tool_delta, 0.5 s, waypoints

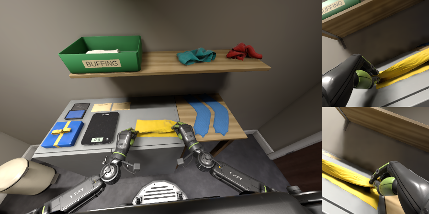R 79 543 319, -42 66 62, -11 -71 69, 0, tips 16 56 118, 25 51 124, 3 53 124, -13 50 121, -27 52 109. L -141 550 296, 25 67 70, 7 71 -70, 0, tips 15 -44 124, 22 -52 126, 2 -47 124, -13 -47 122, -28 -49 109. Base. Camera 1381, 0 74 67, 100 0 0

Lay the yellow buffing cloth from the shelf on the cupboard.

R500509494505523479500t503516490i495487494m502493496r500500500l500500500 L500500500t505466481i497523488m502508496l500499500 B500500500
